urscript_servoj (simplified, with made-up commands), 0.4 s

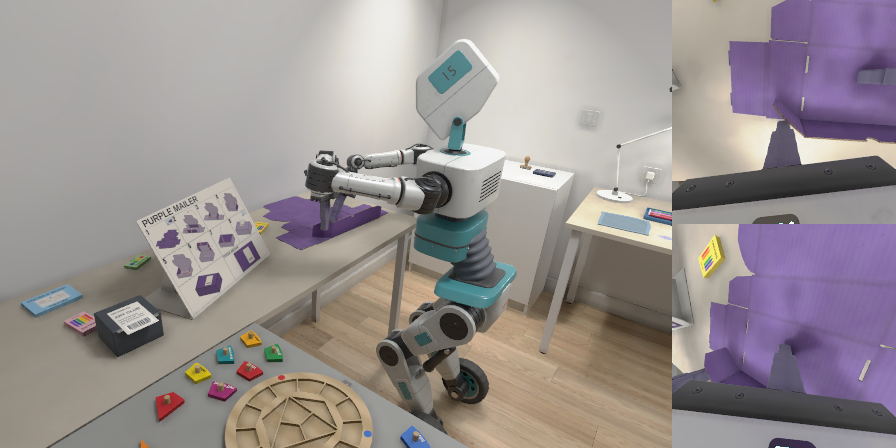R joints 82 19 -88 76 -80 61 -126, 533 54 16, 3 52 -86, -2 -86 -52, 0. L joints 105 47 -105 106 -81 84 -115, 446 213 62, -1 0 -100, 14 -99 0, 0. Torso joints 251. Base. Camera -493 1387 734, 55 -73 -40, -79 -62 4
right: servoj([1.4303, 0.3230, -1.5399, 1.3197, -1.3967, 1.0607, -2.2032])
right: rq_move(255)
left: servoj([1.8332, 0.8121, -1.8260, 1.8429, -1.4082, 1.4683, -2.0070])
left: rq_move(255)
set_torso([0.251])
set_base([0.000, 0.000, 0.0000])

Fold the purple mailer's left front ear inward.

right: servoj([1.4206, 0.3104, -1.5524, 1.3047, -1.3966, 1.0728, -2.2092])
left: servoj([1.8102, 0.6119, -1.8123, 1.7286, -1.3951, 1.4398, -2.0857])
set_torso([0.249])
